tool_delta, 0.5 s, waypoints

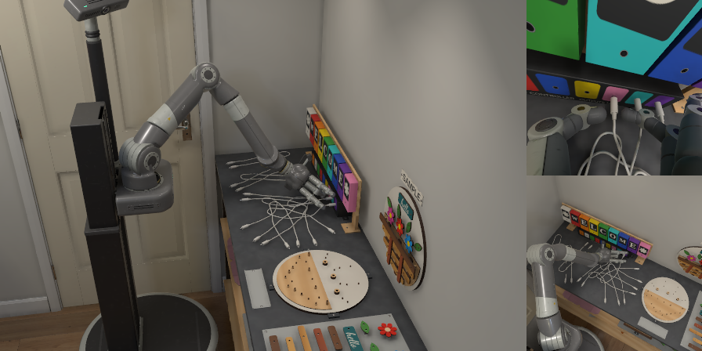R 236 1257 2004, 80 60 -5, 13 -26 -96, 22, tips 0 -24 158, 30 122 160, 0 21 160, -30 126 156. Base. Camera 2144, 0 50 86, 100 1 0

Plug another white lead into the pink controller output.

R501500500499502499491t500505500i500503497m500495500r500499500 B500500500
